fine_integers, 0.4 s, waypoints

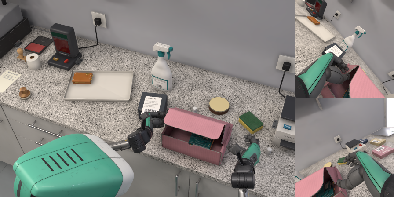R 570 -265 185, 51 70 -50, 84 -54 9, 60, tips 15 9 125, 21 85 125, 4 85 126, -13 85 122, -27 87 109. L 569 43 148, 81 -49 -32, -46 -87 17, 8, tips 16 -32 126, 22 -55 126, 4 -56 127, -12 -51 122, -27 -50 110. Base. Camera -285 -477 1295, 57 41 -72, 54 -84 -5
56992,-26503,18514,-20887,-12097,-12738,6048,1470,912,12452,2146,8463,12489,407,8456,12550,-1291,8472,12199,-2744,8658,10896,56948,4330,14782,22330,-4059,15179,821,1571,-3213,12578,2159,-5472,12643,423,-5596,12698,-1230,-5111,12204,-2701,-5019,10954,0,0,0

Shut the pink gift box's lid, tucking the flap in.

56378,-24359,24806,-20724,-16155,-11920,6049,1472,921,12454,2163,8409,12492,412,8460,12546,-1296,8488,12200,-2766,8655,10926,57025,4181,14487,22331,-4175,15028,0,1680,-4250,12338,2112,-4981,12471,432,-5191,12554,-1218,-5017,12168,-2703,-5012,10954,-5,7,-3
